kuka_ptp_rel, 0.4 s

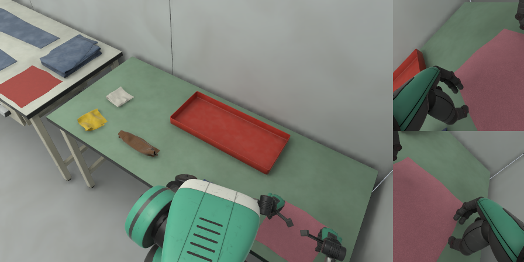R joints 5 28 6 123 29 -84 6, 461 -294 64, -1 0 -100, 100 8 -1, 34, tips 15 22 124, 24 72 125, 6 71 125, -10 40 66, -21 39 59. L joints 55 12 -69 102 17 -91 66, 464 -81 62, -1 -1 -100, -99 11 1, 34, tips 15 -22 124, 23 -71 125, 6 -71 126, -10 -40 66, -22 -39 59. Torso joints 254. Base. Camera -221 -143 1274, 53 38 -76, 61 -79 3

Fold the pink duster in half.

R: PTP_REL {A1 -1.45, A2 -0.50, A3 -0.42, A4 -1.21, A5 -0.82, A6 2.58, A7 -0.56}
L: PTP_REL {A1 -1.15, A2 0.18, A3 -0.80, A4 -1.14, A5 -1.18, A6 1.87, A7 0.30}
